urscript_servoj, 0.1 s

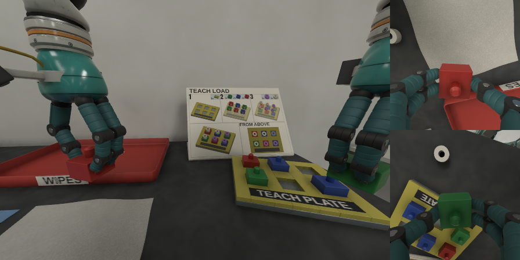R joints 110 74 -96 122 -76 73 127, 380 -203 147, 0 2 -100, -48 88 2, 38, tips 0 -28 145, 12 28 146, -12 28 146. L joints 108 72 -95 122 -77 74 149, 376 193 139, -1 0 -100, 17 99 0, 38, tips 0 28 145, 12 -27 146, -12 -27 146. Torso joints 481. Base. Head 5 15. Camera 201 8 235, 96 8 -26, 9 -100 0
servoj([1.9178, 1.2993, -1.6804, 2.1350, -1.3226, 1.2711, 2.2212]) # right
rq_move(177) # right
set_thumb([0.000, -0.028, 0.145]) # right
set_index([0.012, 0.028, 0.146]) # right
set_middle([-0.012, 0.028, 0.146]) # right
servoj([1.8882, 1.2593, -1.6553, 2.1379, -1.3420, 1.2885, 2.6013]) # left
rq_move(177) # left
set_thumb([0.000, 0.028, 0.145]) # left
set_index([0.012, -0.027, 0.146]) # left
set_middle([-0.012, -0.027, 0.146]) # left
set_torso([0.481])
set_base([0.000, 0.000, 0.0000])
set_head([0.0879, 0.2623])

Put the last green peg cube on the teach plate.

rq_move(208) # right
set_thumb([0.000, -0.009, 0.139]) # right
set_index([0.012, 0.013, 0.142]) # right
set_middle([-0.012, 0.013, 0.142]) # right
rq_move(208) # left
set_thumb([0.000, 0.009, 0.139]) # left
set_index([0.012, -0.012, 0.141]) # left
set_middle([-0.012, -0.012, 0.142]) # left
set_base([0.006, -0.033, -0.0274])
